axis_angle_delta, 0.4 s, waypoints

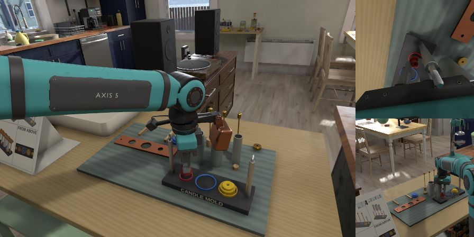R 577 -330 73, 0 0 -100, 90 44 0, 19. Camera 120 -495 489, 82 32 -48, 34 -94 -5

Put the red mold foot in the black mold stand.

position: 0.0 0.0 -0.2; gripper: 1.0
